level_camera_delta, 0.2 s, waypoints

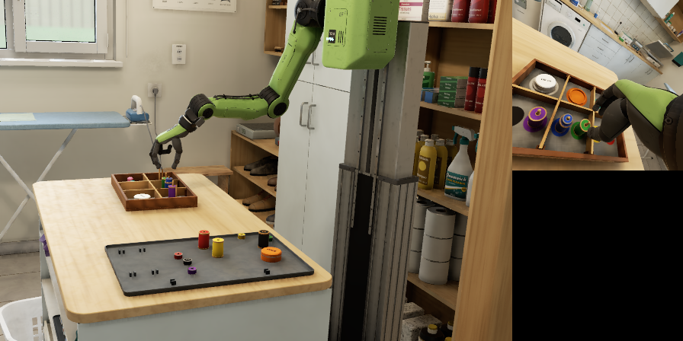R -269 479 1983, -4 100 1, -100 -3 -6, 34, tips 15 22 124, 24 71 126, 7 71 126, -10 40 63. Base. Camera 574, 1 24 97, 100 -5 0

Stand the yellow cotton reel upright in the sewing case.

R499498499500501500500t500500500i500500500m500500500r500500502 B500500500
